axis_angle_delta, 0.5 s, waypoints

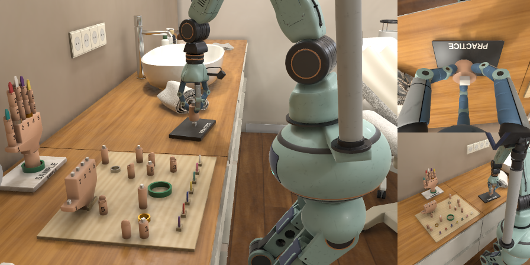R 318 -152 83, 1 1 -100, 65 76 1, 31, tips 0 -22 145, 21 12 146, -20 11 146. Base. Camera 150 1108 482, 12 -93 -36, -99 -12 -1

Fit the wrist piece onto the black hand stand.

position: 0.0 0.0 -2.3; rotation: 0.00 0.00 1.00 0.5; gripper: 1.6; thumb: -0.1 2.4 -1.3; index: -3.6 -1.8 -2.5; middle: 3.6 -1.7 -2.5
base: 0.0 0.0 0.0
